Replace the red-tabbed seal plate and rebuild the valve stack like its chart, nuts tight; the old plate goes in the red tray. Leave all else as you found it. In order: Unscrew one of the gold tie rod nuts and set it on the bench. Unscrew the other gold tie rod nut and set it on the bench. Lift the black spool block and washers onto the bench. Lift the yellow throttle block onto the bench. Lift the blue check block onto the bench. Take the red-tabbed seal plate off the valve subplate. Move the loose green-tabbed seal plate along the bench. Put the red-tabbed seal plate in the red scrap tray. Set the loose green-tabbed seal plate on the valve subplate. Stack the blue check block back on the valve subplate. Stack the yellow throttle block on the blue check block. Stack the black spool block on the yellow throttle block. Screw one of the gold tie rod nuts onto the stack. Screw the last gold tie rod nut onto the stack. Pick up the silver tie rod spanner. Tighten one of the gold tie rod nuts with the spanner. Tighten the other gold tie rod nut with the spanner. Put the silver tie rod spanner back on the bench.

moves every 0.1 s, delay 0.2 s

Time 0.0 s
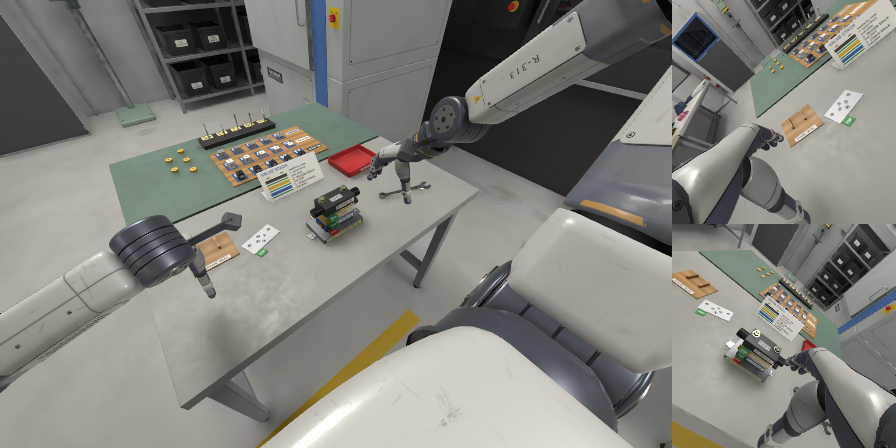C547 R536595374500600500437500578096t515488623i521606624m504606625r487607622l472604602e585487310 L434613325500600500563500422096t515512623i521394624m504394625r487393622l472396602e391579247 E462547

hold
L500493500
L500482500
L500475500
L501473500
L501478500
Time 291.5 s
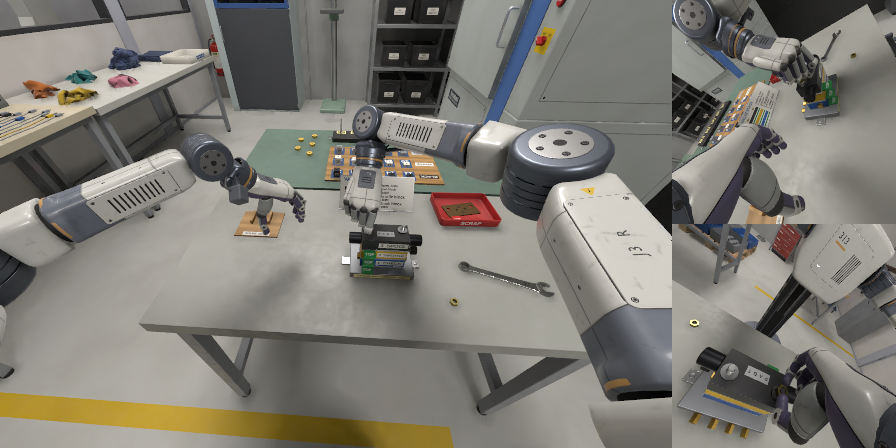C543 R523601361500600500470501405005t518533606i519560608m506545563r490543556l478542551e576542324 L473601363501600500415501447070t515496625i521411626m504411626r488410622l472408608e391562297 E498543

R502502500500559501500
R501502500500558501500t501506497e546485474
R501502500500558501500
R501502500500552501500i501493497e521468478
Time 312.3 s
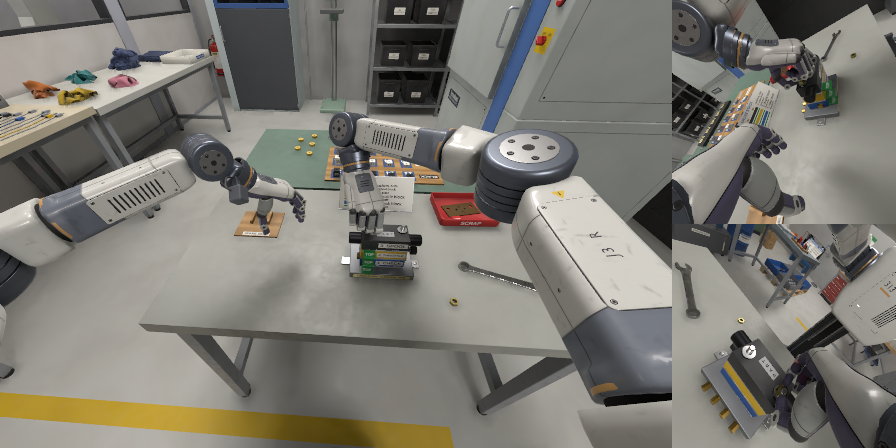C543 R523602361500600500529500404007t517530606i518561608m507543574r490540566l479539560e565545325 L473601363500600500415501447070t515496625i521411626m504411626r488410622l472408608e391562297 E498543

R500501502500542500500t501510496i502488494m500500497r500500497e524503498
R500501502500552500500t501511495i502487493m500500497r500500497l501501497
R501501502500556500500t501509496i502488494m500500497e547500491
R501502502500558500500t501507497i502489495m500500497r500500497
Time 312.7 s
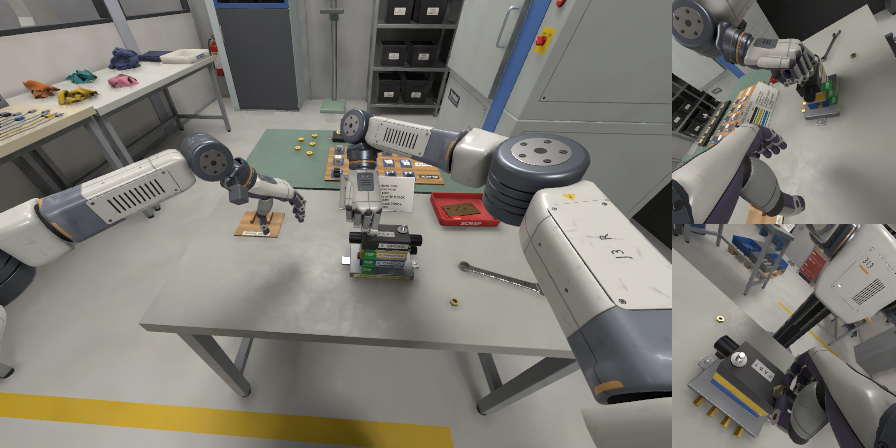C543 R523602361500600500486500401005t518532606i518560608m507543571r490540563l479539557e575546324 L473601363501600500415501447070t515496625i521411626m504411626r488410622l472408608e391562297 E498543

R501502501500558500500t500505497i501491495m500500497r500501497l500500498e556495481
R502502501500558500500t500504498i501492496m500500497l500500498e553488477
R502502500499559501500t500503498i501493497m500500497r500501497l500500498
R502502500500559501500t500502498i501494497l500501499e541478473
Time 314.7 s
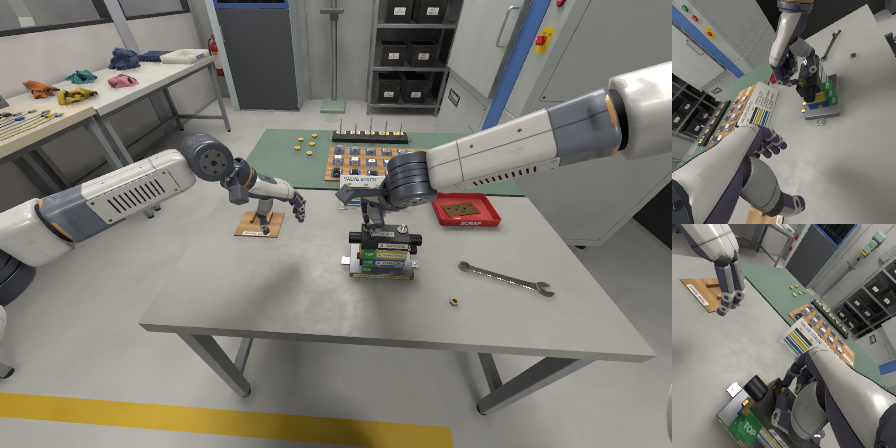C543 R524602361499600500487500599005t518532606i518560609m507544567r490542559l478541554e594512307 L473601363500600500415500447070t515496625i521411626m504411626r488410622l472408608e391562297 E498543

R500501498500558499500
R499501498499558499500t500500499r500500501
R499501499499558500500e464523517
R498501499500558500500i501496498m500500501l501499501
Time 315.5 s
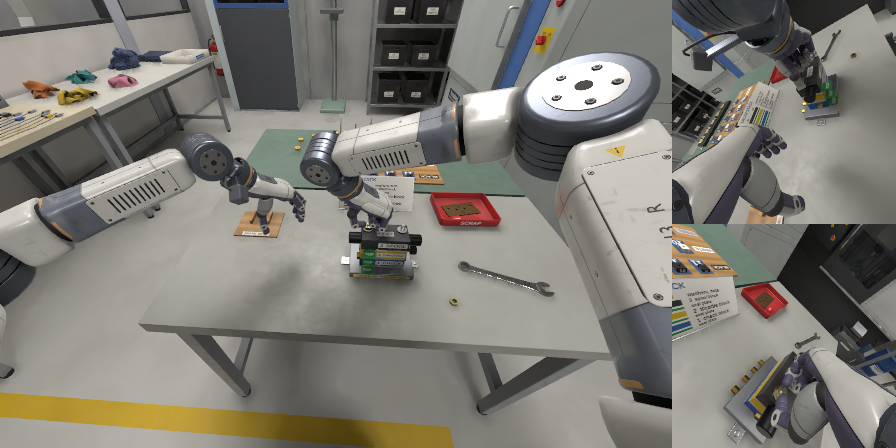C543 R524603361500600500600500498005t518532606i519559609m507544568r490542560l479540555e563527321 L473601363500600500415500447070t515496625i521411626m504411626r488410622l472408608e391562297 E498543

R499501500500502500500t500497500i500502500r500500501
R499501500500498500500t500494500i500504500r500500501
R500500500500489500500t499495501i499509499m500500502r500500502l500500502e502493498
R501500500500475500500t500497500i499508499m500499505r500500502l500498503
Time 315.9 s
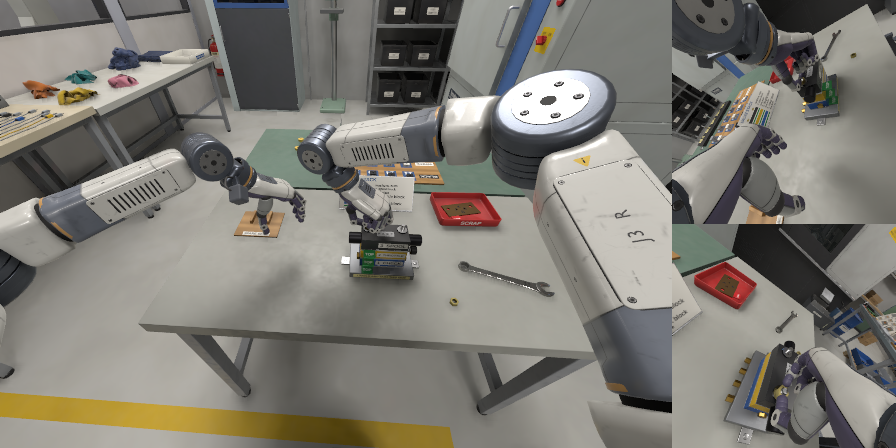C543 R524603360500600500598500479007t518530606i518561609m507544567r490541560l479541554e562529322 L473601363500600500415501447070t515496625i521411626m504411626r488410622l472408608e391562297 E498543

R501500500500460500500i499504499m500500505
R502500500500450500500m500500504r500500502l501499503e524483492
R502499501500445500500i500499500m500500503
R501500501500443500500r499500502e539485487
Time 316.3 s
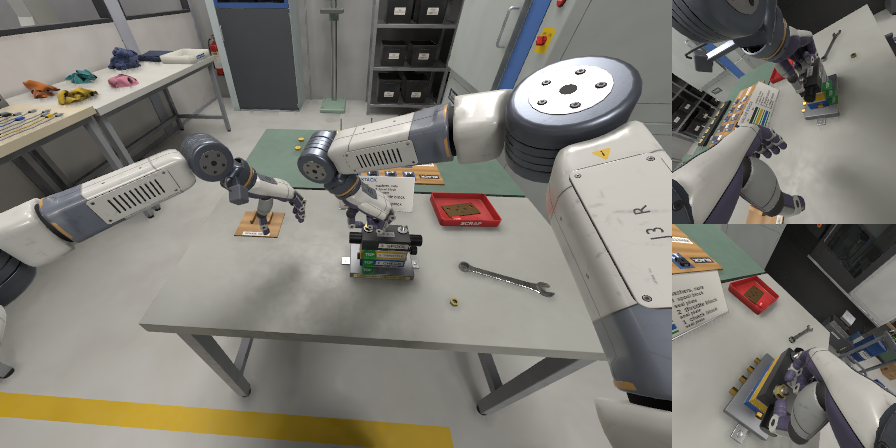C543 R524603360500600500598500521015t518526606i517569608m507544572r490541562l478539557e568523320 L473601363501600500415501447070t515496625i521411626m504411626r488410622l472408608e391562297 E498543

R500500501500442501500l500500502
R500500501500442501500r500500502e549495484
R501500501500443501500r500499501l500500501
R501500501500443500500r500499501e549506481
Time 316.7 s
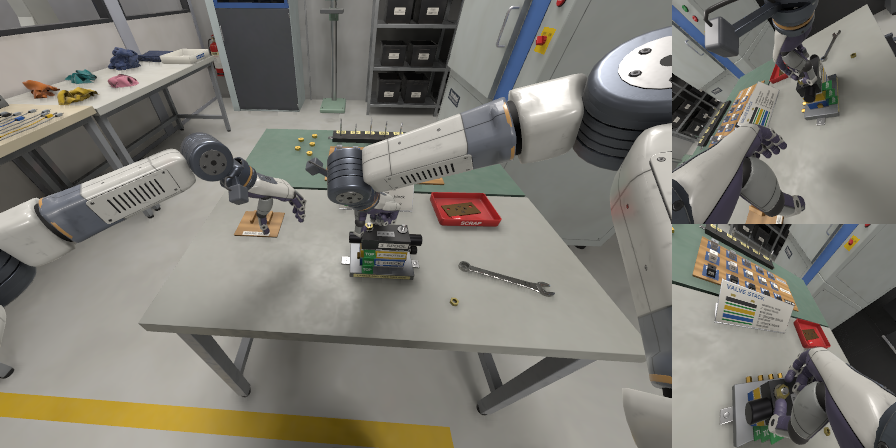C543 R524603361500600499549501587015t518526606i517568608m507543574r490541564l479539559e586519314 L473601363501600500415501447070t515496625i521411626m504411626r488410622l472408608e391562297 E498543

R500500501500448501500r500499501
R500500501500456501500e529506486
R500500501500461501500e518500489
R500500502500464501500
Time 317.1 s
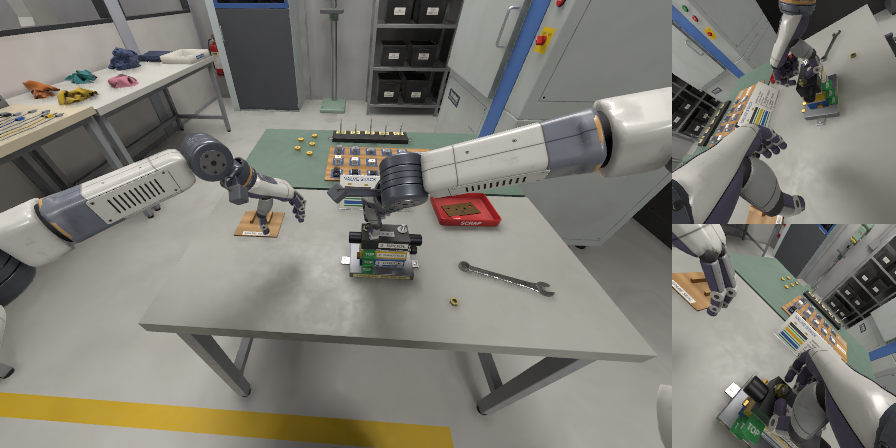C543 R524603361500600499473501596015t518526606i517568608m507543574r490540566l479539560e603522308 L473601363500600500415501447070t515496625i521411626m504411626r488410622l472408608e391562297 E498543

R500500502500467501500e514515497
R500500502500469501500e516527500
R500500501500469500500
R500501501501467500500
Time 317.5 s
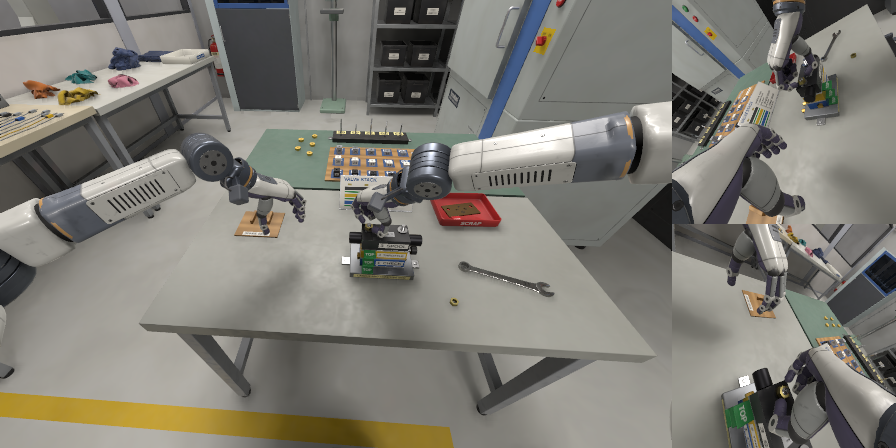C543 R524603361500600499433500574015t518526606i517568608m507543574r490540566l479539560e607524306 L473601363501600500415501447070t515496625i521411626m504411626r488410622l472408608e391562297 E498543

R499500500501465500500
R500500500500463500500
R499500500500458500500e487528515
R499501500500451500500
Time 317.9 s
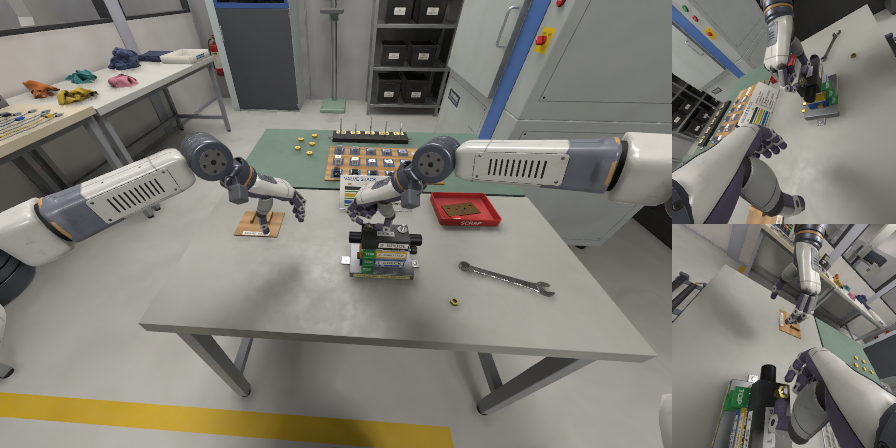C543 R524602362500600500405500530015t518526606i517568608m507543574r490540566l479539560e611540309 L473601363500600500415501447070t515496625i521411626m504411626r488410622l472408608e391562297 E498543

R498501500500446500500e464519524
R498501499500443500500
R498500499500442500500e447505524
R499500499500442500500
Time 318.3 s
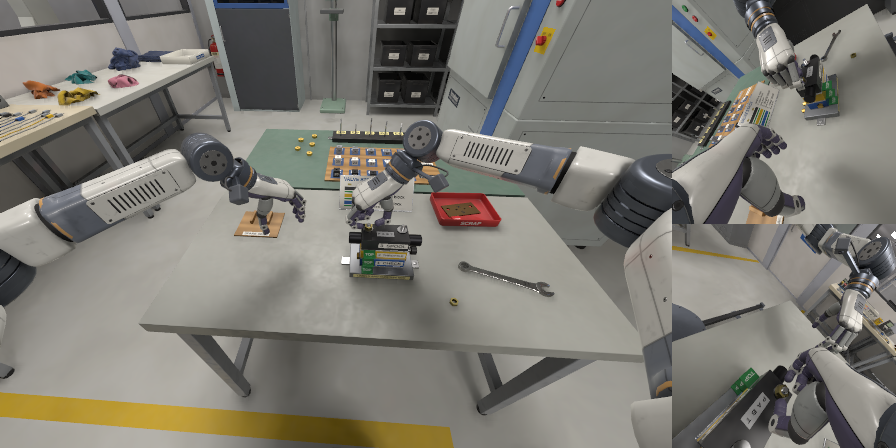C543 R524603362500600500405500469015t518526606i517568608m507543574r490540566l479539560e602548315 L473601363500600500415500447070t515496625i521411626m504411626r488410622l472408608e391562297 E498543

R500499500500442499500
R500500499501442499500e448498512
R500500499501445499500t500505500i501495500
R500499499501452499500e466485503
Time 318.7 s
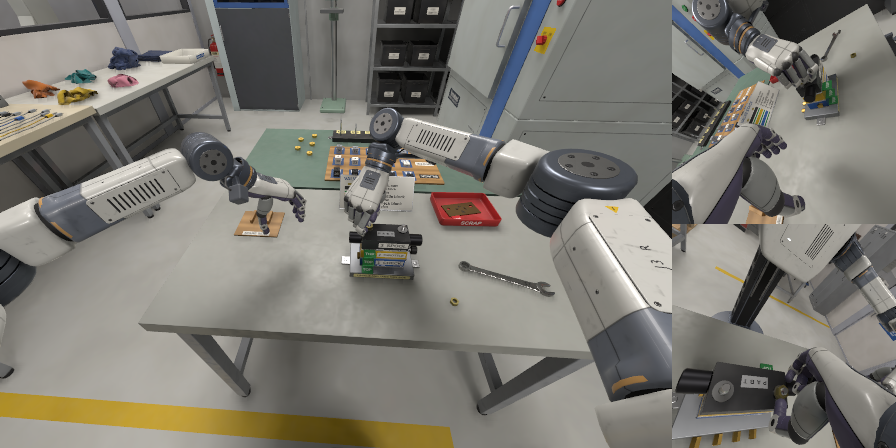C543 R523603361498600499469499405015t518526606i517568608m507543574r490540566l479539560e575550324 L473601363500600500415500447070t515496625i521411626m504411626r488410622l472408608e391562297 E498543

R501500500501466498500i501495500e476482501
R501499501501483498500i500495500
Rt500501500
Rt500502500i500498500
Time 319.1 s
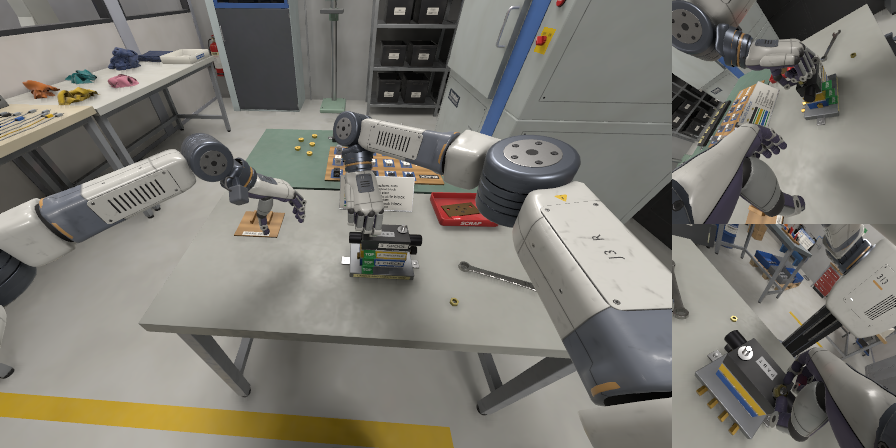C543 R523603361499600499528500404007t518531606i518563608m507543574r490540566l479539560e565545325 L473601363500600500415501447070t515496625i521411626m504411626r488410622l472408608e392562297 E498543

Rt500503500
R500500501500509500500t500502499i501496498m500500499r500500499l500500499
R500500501500525500500m500500498r500500498l500500498
R500501501500540500500t500502499i501494498m500500497r500500497l500500497e523502498
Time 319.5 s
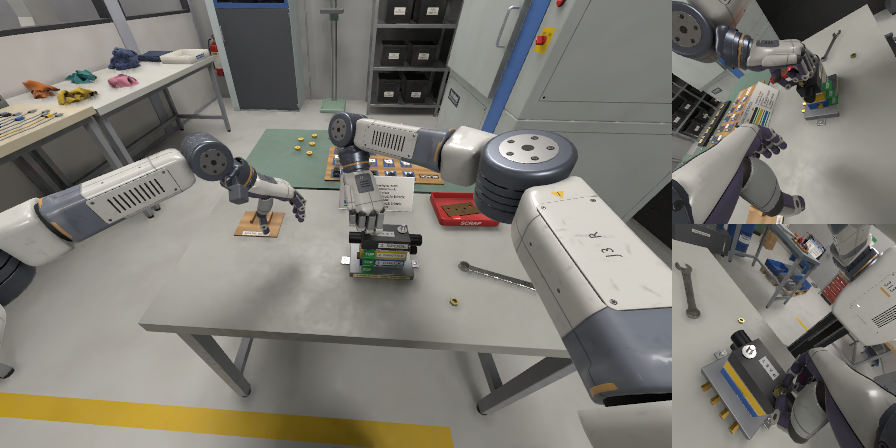C543 R523603361500600500530500405005t518532606i518561608m507543574r490540566l479539560e565545325 L473601363500600500415501447070t515496625i521411626m504411626r488410622l472408608e391562297 E498543

R501501501500550500500t501503498i501494497m500500497r500500497
R501501501500556500500t500504498i501493497m500500497r500500497l501501497
R501501501500558500500t500505498i501493497m500500497r500500497e554499487
R502501501500558500500t500506497i501492496m500500497r500500497l501501498
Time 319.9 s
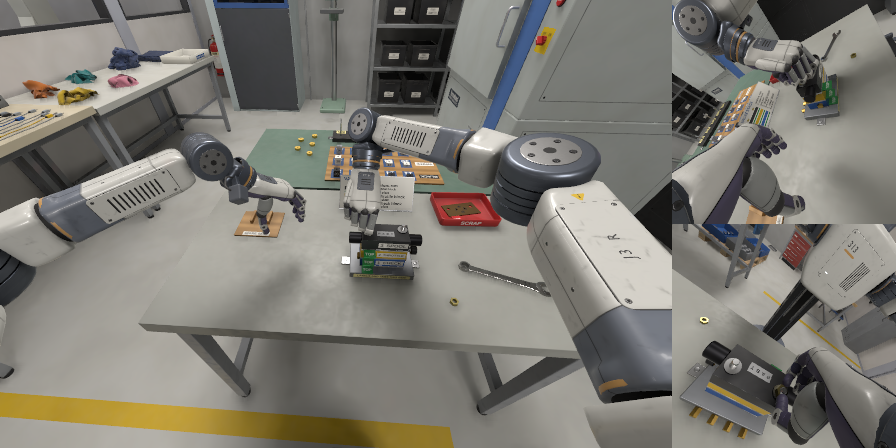C543 R523602361500600500468500405005t518532606i518560608m507544571r490540563l478539557e580547324 L473601363501600500415501447070t515496625i521411626m504411626r488410622l472408608e391562297 E498543

R502501501500559500500m500500497r500500497l500500498e555491477
R502501500500559500500t500505498i501493497m500500497l500500498e550484474
R502502500500558501500m500500497r500501498l500500498
R502501499501553501500t500504498m500500497r500501498l500501498e530472476
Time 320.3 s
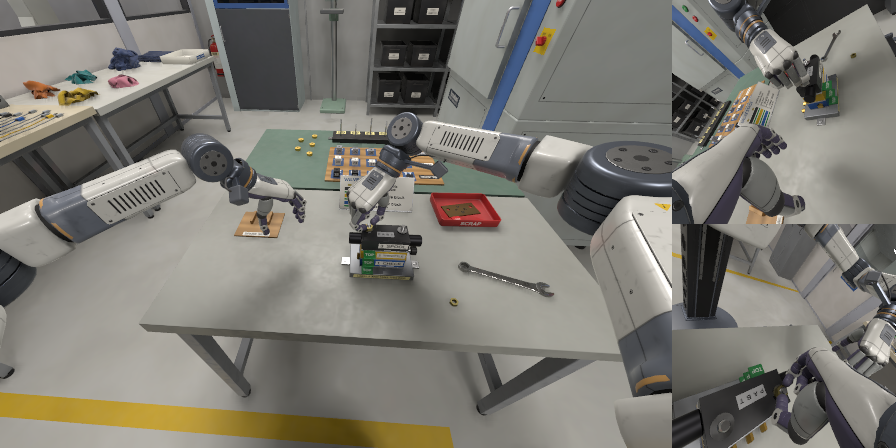C543 R523603362501600500413501451004t518532606i518560608m507544568r490540560l479540554e596545318 L473601363500600500415501447070t515496625i521411626m504411626r488410622l472408608e391562297 E498543

R502501499501546501500i501494497m500501498
R501502499500540500500t501503498m500501498r500501499e501459486
R501502498500534500500i501495498m500501499
R500502498500528500500t500502499m500500501r499502500
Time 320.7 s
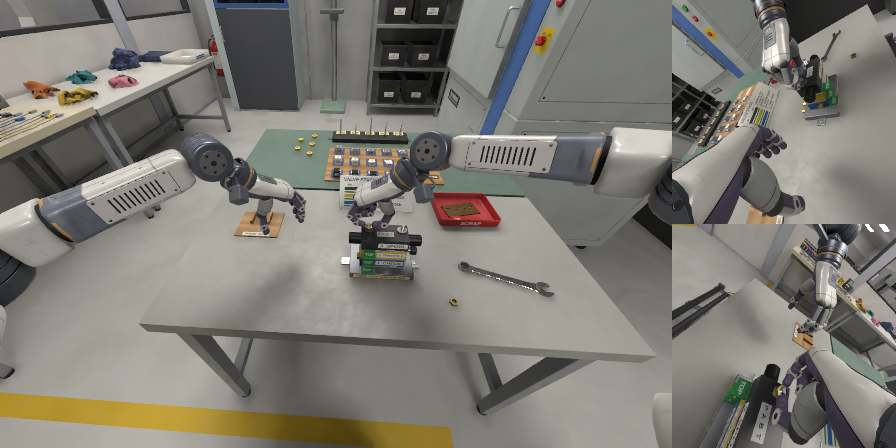C543 R524603362500600500403500526005t517532606i518560608m507544564r490541557l478541552e609534309 L473601363501600500415501447070t515496625i521411626m504411626r488410622l472408608e391562297 E498543

R500502498500524500500r499501500e471453493
R500502498500522499500l500500501
R501502498500522499500r500500501e466463494
R501502498499523499500t501502499m500500501e481482497
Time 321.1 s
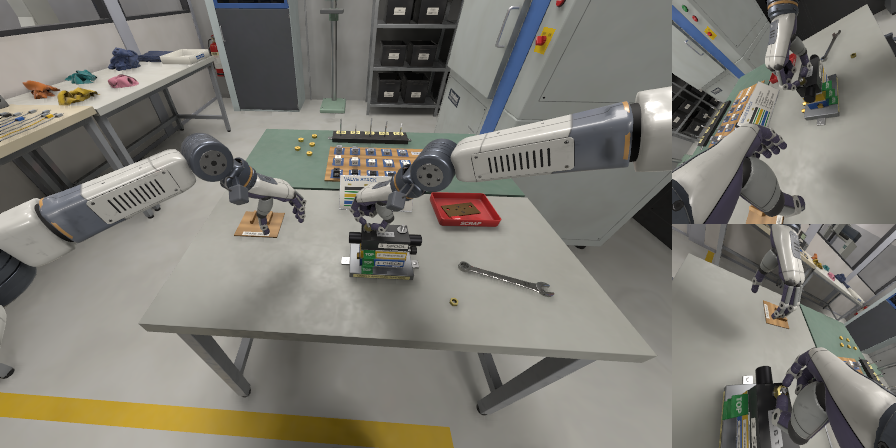C543 R524603362499600500426499567005t517532606i518560608m507544564r490542557l478541552e597510304 L473601363500600500415500447070t515496625i521411626m504411626r488410622l472408608e391562297 E498543

R501502498499527499500e498502503
R500502498500530499500e508517508
R500501498501533500500e509522511
R500501498501540499500t501501499m500500501l501500501e493516514
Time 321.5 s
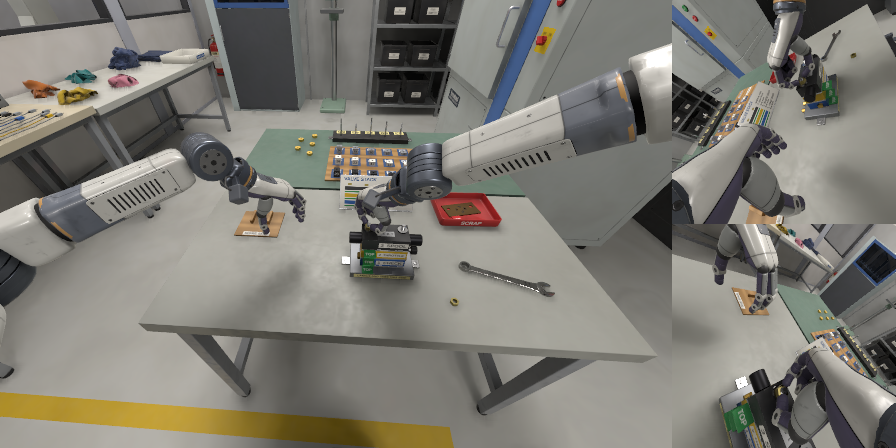C543 R524603362500600499449501586005t517533606i518560609m507544565r490542558l478541553e594507304 L473601363501600500415501447070t515496625i521411626m504411626r488410622l472408608e391562297 E498543

R500501499500549499500r500499501e482520521
R500501498500556499500
R500501498500558499500m500500501l500499501
R499501498500559499500i501496498r500500501
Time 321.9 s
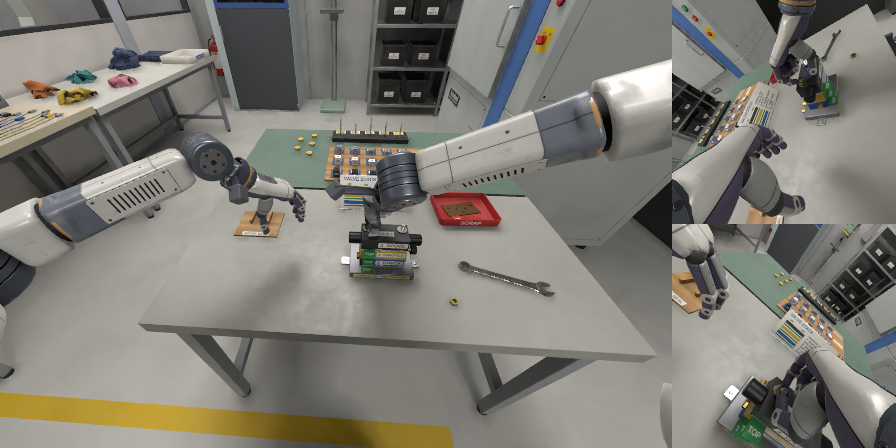C543 R524603361499600499515501599005t518532606i518560609m507544566r490542559l478541553e589516312 L473601363500600500415501447070t515496625i521411626m504411626r488410622l472408608e391562297 E498543

R499501499500558499500
R498501499500558499500m500500501e463524517
R498501499499558499500
R499502499499555499500i500494497e470519510
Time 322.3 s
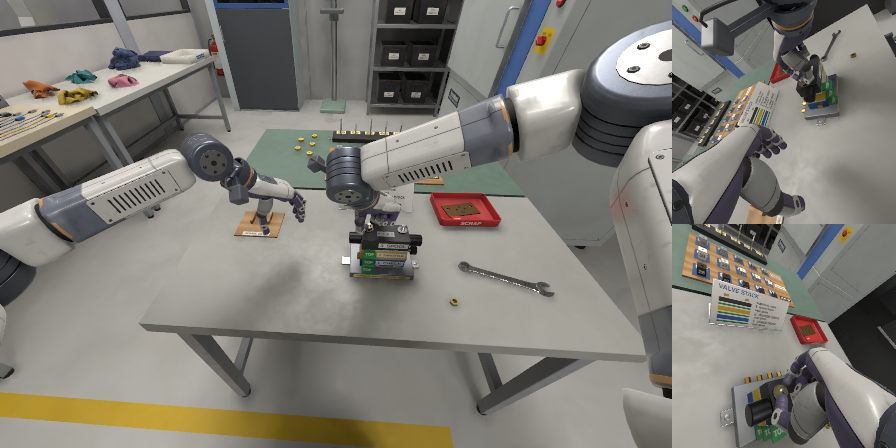C543 R524603361499600500584501555006t517532607i519561609m507544567r490542560l478540554e572522319 L473601363500600500415501447070t515496625i521411626m504411626r488410622l472408608e391562297 E498543

R499501499499547499500t501503498m500500499r500500499
R499501499499532499500t500501499i500497499
Rt499500500i501502501m500500501r500500501
Rt499497501i500504501m500500501r500500501
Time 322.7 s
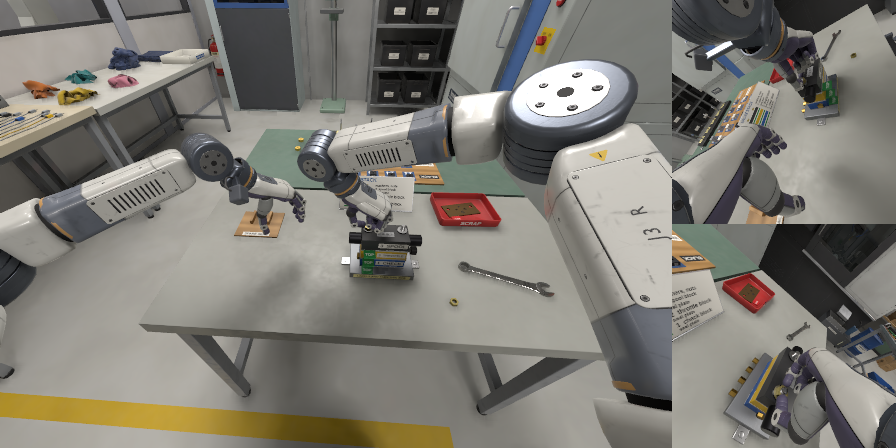C543 R524603360499600500599501484005t518532606i518560608m507544567r490542559l478540554e563529322 L473601363500600500415501447070t515496625i521411626m504411626r488410622l472408608e391562297 E498543

R500501500500498500500t500495501i500506501
R500500500500489500500t500494500i499507500m500500502r500500502l500500502
R501500500500477500500m500499504r500499503l501499502e506489496
R501500500500464500500i499502499m500499505r500498503l501499504
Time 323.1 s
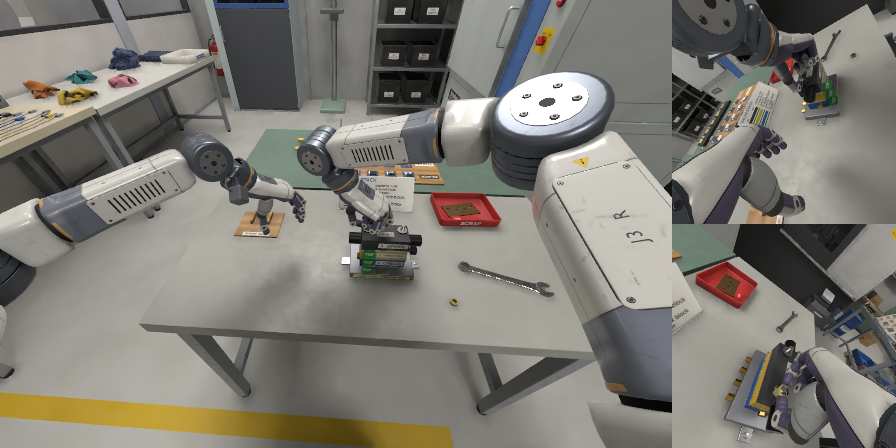C543 R524603360500600500598500481011t517529607i518565609m507544568r490542560l478540554e563529322 L473601363500600500415501447070t515496625i521411626m504411626r488410622l472408608e391562297 E498543

R501499500500454500500r500499503
R501499501500449500500t500501500m500500502e528483491
R501500501501448500500m500500502r500500502l500500502
R501500501500447501500l500500501e539489488
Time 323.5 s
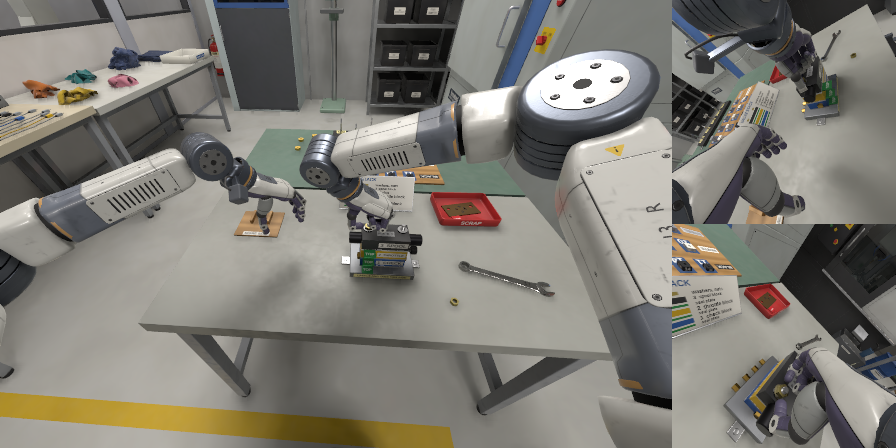C543 R524603360500600499593500536015t517526607i517568608m507543573r490540564l479539558e571522319 L473601363501600500415501447070t515496625i521411626m504411626r488410622l472408608e391562297 E498543

R501500500500448501500
R501500501500447500500e546498484
R501500501500447500500t500501500i500499500
R500500501500451501500t501505500i501495500e542506483
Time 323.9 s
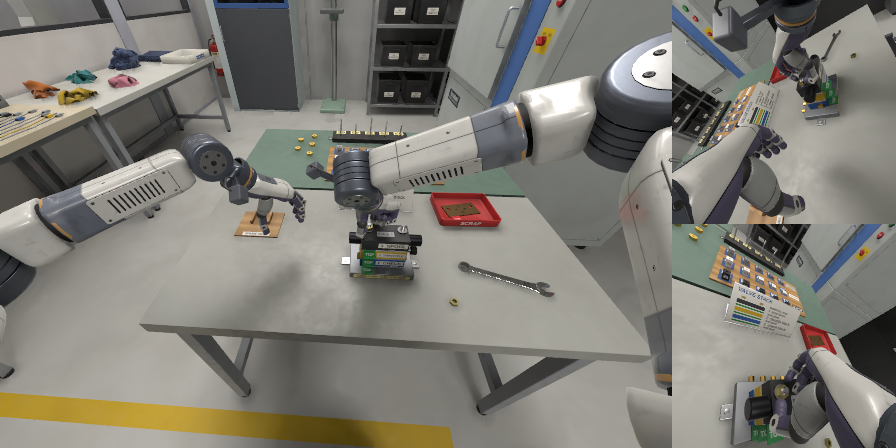C543 R524603361500600500542501591014t517526607i517568608m507543574r490540566l479539559e588520314 L473601363501600500415501447070t515496625i521411626m504411626r488410622l472408608e391562297 E498543

R500500501500458501500
R500500502501471501500t500504500i500495500
Ri500496500
hold
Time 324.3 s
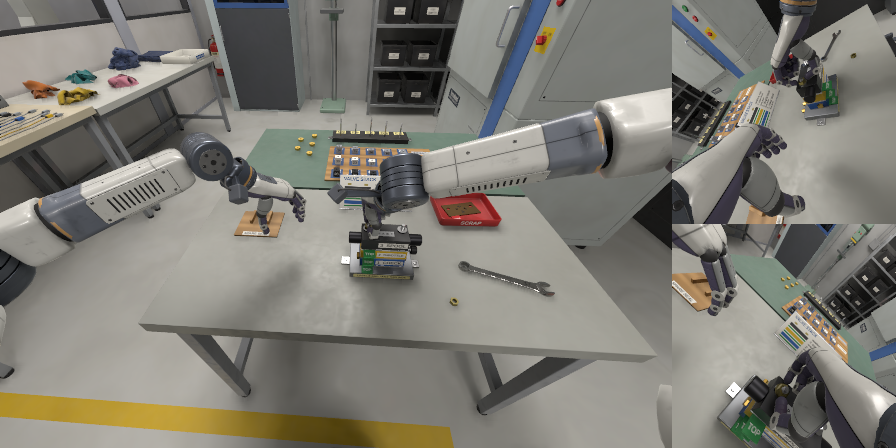C543 R524603361500600500476500597008t518531607i518563608m507543574r490540566l479539559e602522308 L473601363500600500415501447070t515496625i521411626m504411626r488410622l472408608e391562297 E498543

R500500500500500500500t500497499i500499499
Rt501506496i502492495m500500498r500501499l500500499
Rt502514493i503486492m500500497r500500497l501500497
R501500500499509500500t502516492i504483490m500500497r500500497
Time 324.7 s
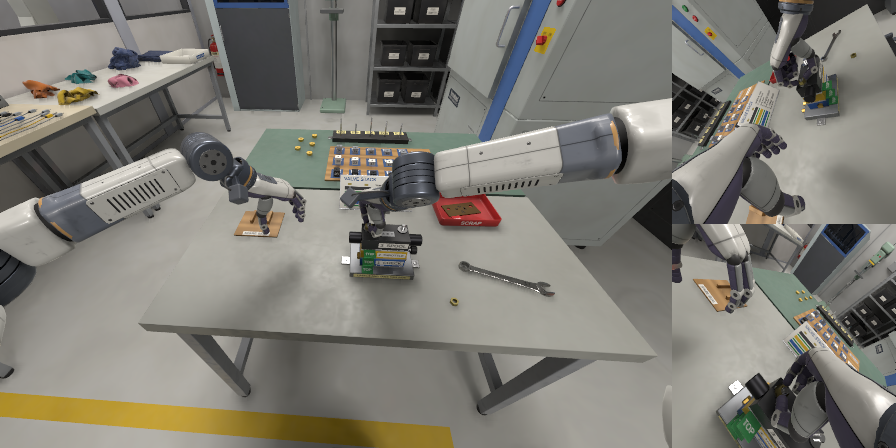C543 R524603361500600500470500596006t517531607i518561608m507543574r490540566l479539559e603522308 L473601363500600500415501447070t515496625i521411626m504411626r488410622l472408608e391562297 E498543

R500500499499522500500t502516492i503483490m500500497r500500497e484494507
R500500499500535500500t502514493i503483491m500500497r500500497l501501497
R501500499500544500500t502513494i503485492m500500497e465492514
R501501499500549500500t502511495i503487493m500500497r500500497
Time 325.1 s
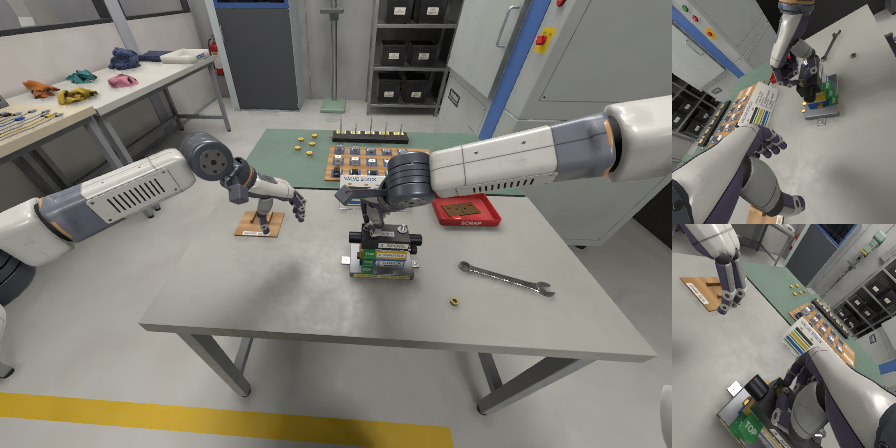C543 R524603361500600499490501600004t517533606i518561608m507543571r490540562l479539556e597521310 L473601363500600500415501447070t515496625i521411626m504411626r488410622l472408608e391562297 E498543

R501501498500550499500t502509496i502489494m500500497r500501497l500500498e456498515
R500501498500550499500t503507496i501491495m500500497l500500498
R500502499499549499500t504505496i500492495m500500497r500501498l500500498e460506513
R499502499499545500500t504505497i501492496m500500497r500501498l500501498
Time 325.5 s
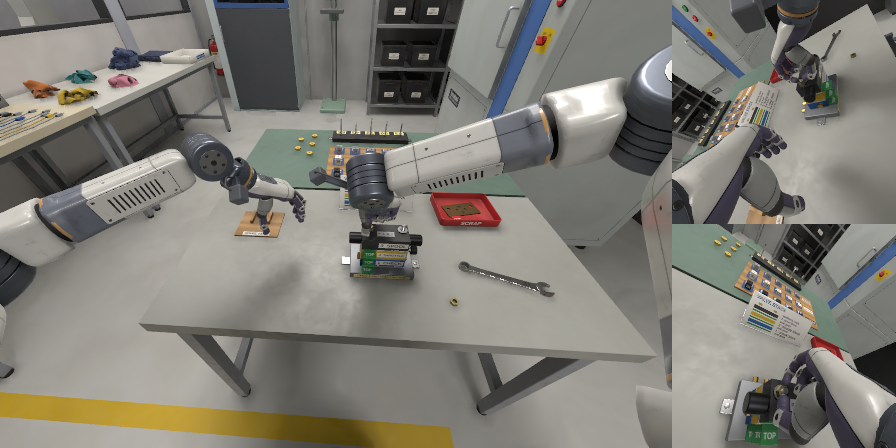C543 R524602361499600500557500582005t515532607i519561609m507543567r490541559l479540553e580520316 L473601363500600500415501447070t515496625i521411626m504411626r488410622l472408608e392562297 E498543

R498502500500539500500t504504497i501494497m500501498
R499501501500527500500r499501499
R499501501499512500500m500501499r499501499l500501500
Ri500494498
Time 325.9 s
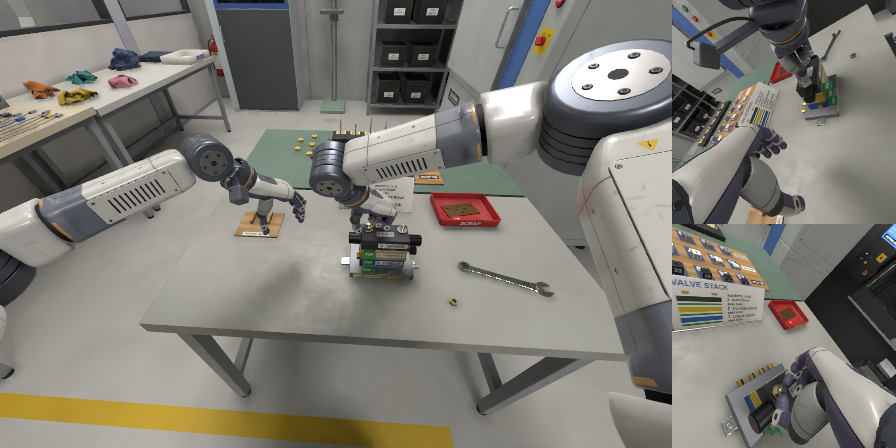C543 R524603360500600500594500535005t517532606i519560608m507544563r490542557l479541551e569524320 L473601363500600500415500447070t515496625i521411626m504411626r488410622l472408608e391562297 E498543

hold
Rr500501500
Rt500502499i501497499
Rt500499500i501500500r500499500
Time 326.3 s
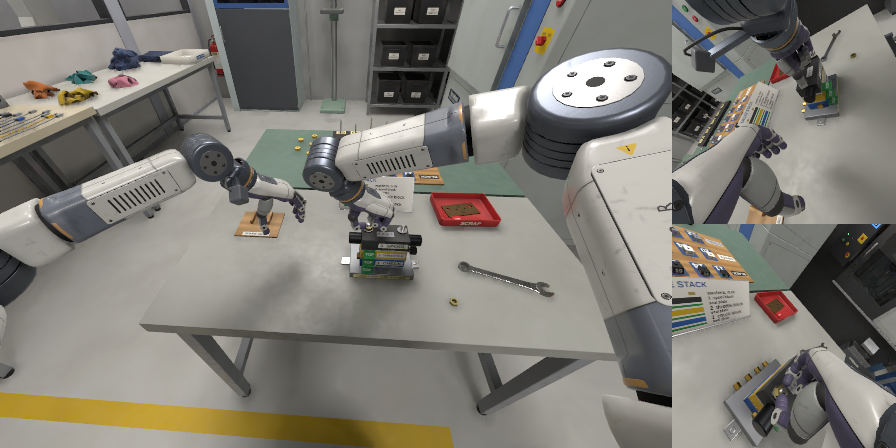C543 R524603360500600499596500530005t518532606i518560608m507545563r490543556l478542551e569524320 L473601363500600500415501447070t515496625i521411626m504411626r488410622l472408608e391562297 E498543

Rt500497501i501502500r500499500
Rt500495502i500505500
Rt500493501i499509500m500499503r500499502l500499502
Rt499495500m500499507r500499504l501498503
Rt499498499i499504500m500498507l501497504
Rt499500499m499500506r500499506l501499505
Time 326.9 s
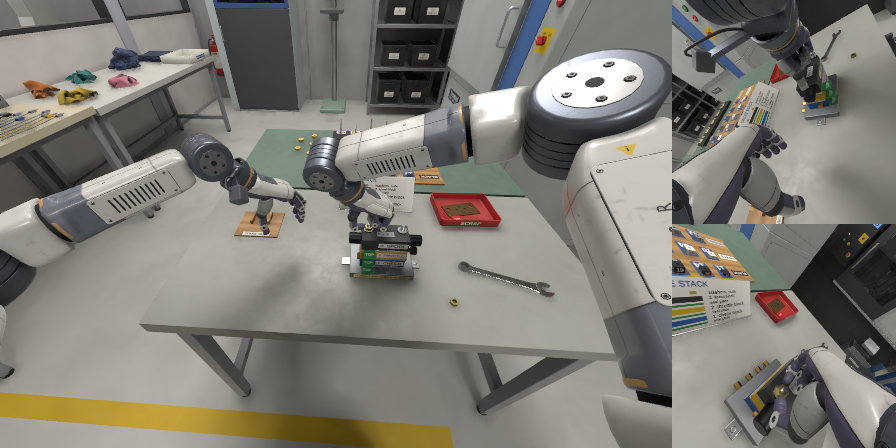C543 R524603360500600499595500530014t518526608i518567608m507544564r490541557l478541552e569525320 L473601363500600500415501447070t515496625i521411626m504411626r488410622l472408608e391562297 E498543

R500498500m499500505
R500495500r500500504l500500503
R501490500r500500502l500500502
R501486500501499500500r500500502e502489495
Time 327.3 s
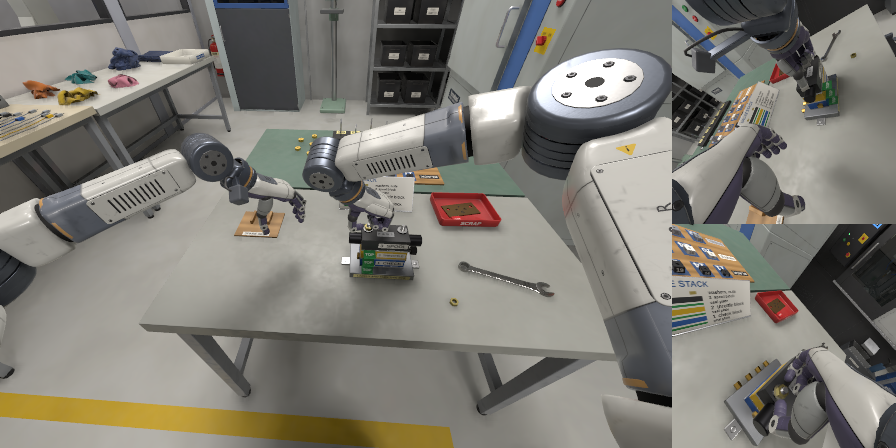C543 R524603360500600499595500530016t517525607i518569608m506543572r490540564l479539558e569524320 L473601363500600500415501447070t515496625i521411626m504411626r488410622l472408608e391562297 E498543

R503483498501494500500
R507483495500487500500m500500501
R512486493500479500500
R517491491500471500500
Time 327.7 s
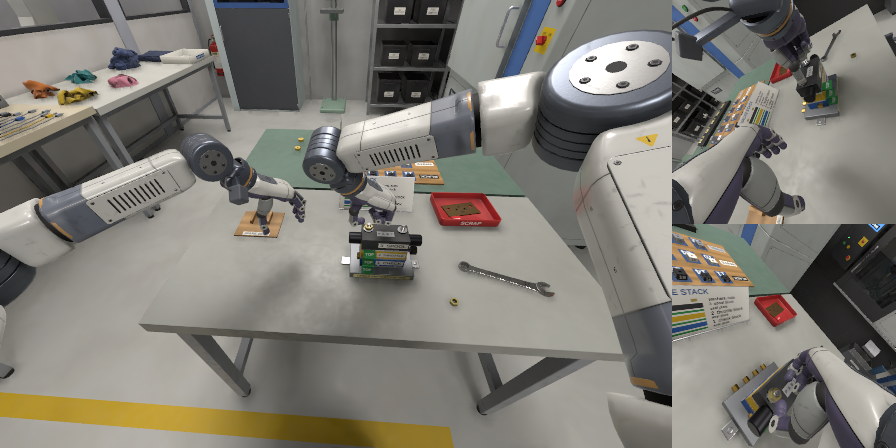C543 R525596360500600500593500535016t517525607i518569608m506543574r490540566l479539559e573519317 L473601363501600500415501447070t515496625i521411626m504411626r488410622l472408608e391562297 E498543

R520495489500465500500e546489481
R523496488500461500500e553491476
R523497487500459500500
R523498487499459500500
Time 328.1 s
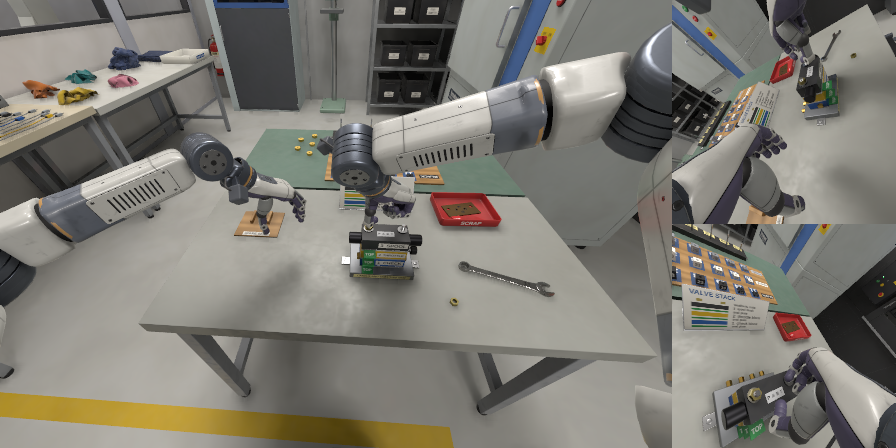C543 R532593356500600500569500572016t517525607i518569608m506543574r490540566l479539559e591514310 L473601363501600500415501447070t515496625i521411626m504411626r488410622l472408608e391562297 E498543

R523499487499459500500
R523499487500459500500e558517460
R523499487500459501500e553521457
R522498487500459501500e551533457
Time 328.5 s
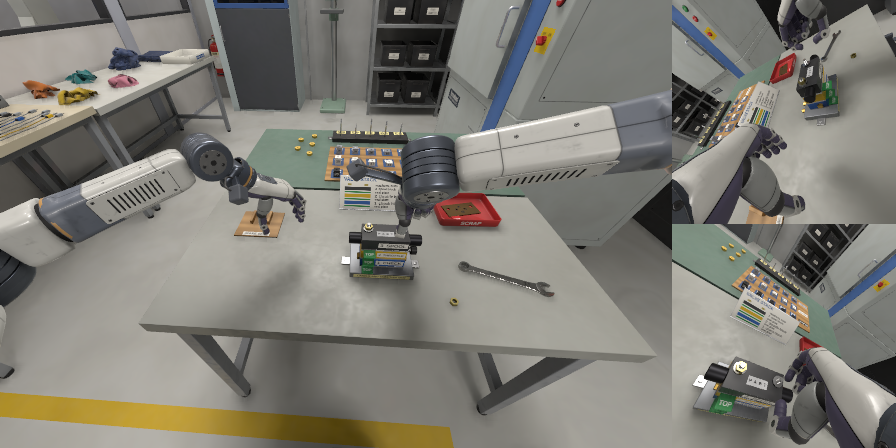C543 R541592351500600499523501597016t517525607i518569608m506543574r490540566l479539559e610518300 L473601363501600500415501447070t515496625i521411626m504411626r488410622l472408608e391562297 E498543

R523499487500460500500e544537459
R524502487500462500500e533531462
R524505486500466500500
R525510485501472500500
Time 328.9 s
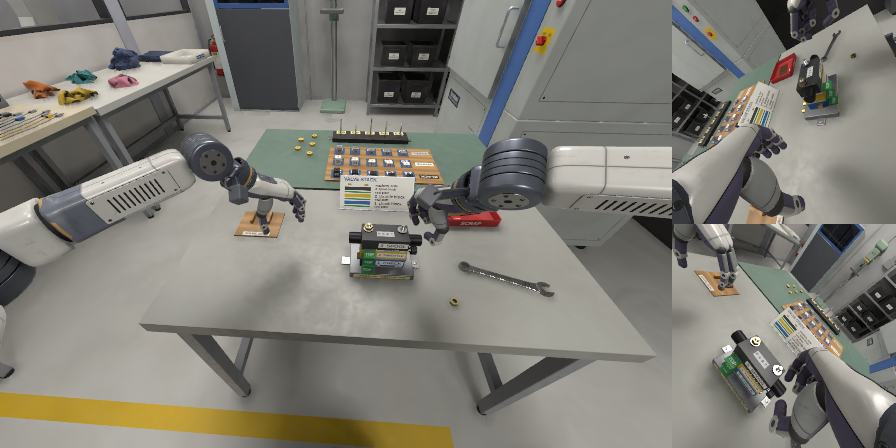C543 R550592346500600500464500593016t517525607i518569608m506543574r490540566l479539559e631530283 L473601363501600500415501447070t515496625i521411626m504411626r488410622l472408608e391562297 E498543

R527519482500480500500
R529527480500488500500
R528532480500491500500
R524531483500489499500
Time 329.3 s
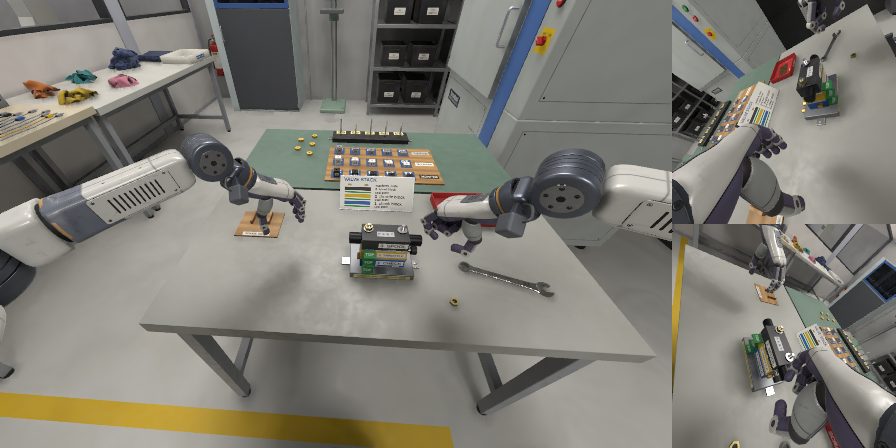C543 R561596339499600500431499572016t517525607i518569608m506543574r490540566l479539559e641541269 L473601363501600500415501447070t515496625i521411626m504411626r488410622l472408608e391562297 E498543

R518528486500483499500
R513524491500476500500
R508521495500469500500
R503517498500462500500
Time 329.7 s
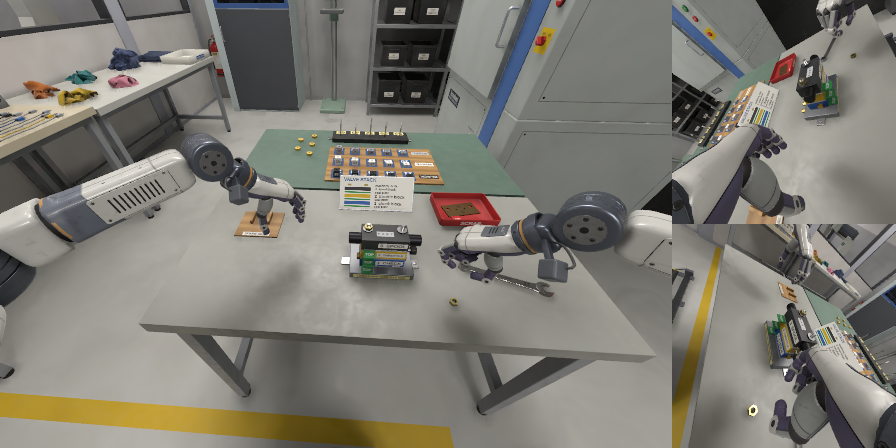C543 R572610331500600500416500555016t517525607i518569608m506543574r490540566l479539559e645551258 L473601363501600500415501447070t515496625i521411626m504411626r488410622l472408608e391562297 E498543

R500515500500459500500
R499514501500458500500
R500513501500461500500
R500512500500466500500
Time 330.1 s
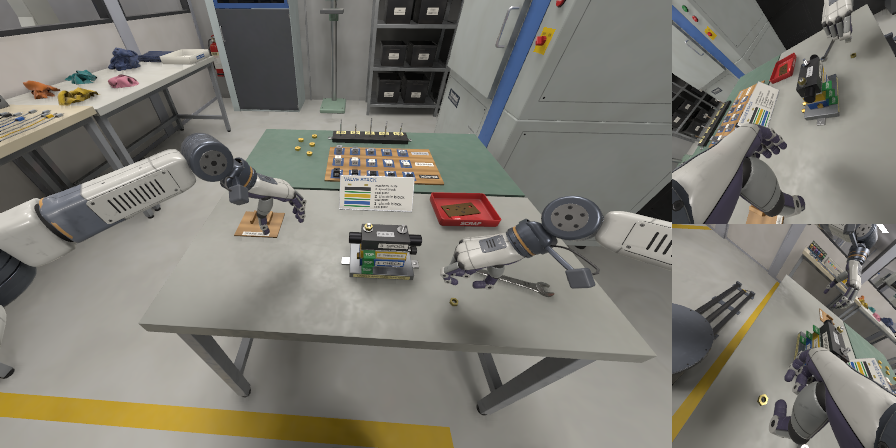C543 R573617330499600500400499504016t517525607i518569608m506543574r490540566l479539559e641548270 L473601363500600500415501447070t515496625i521411626m504411626r488410622l472408608e391562297 E498543

R500509500500474500500
R500506500500482500500e491496517
R500503500501490500500
R500501500501496500500
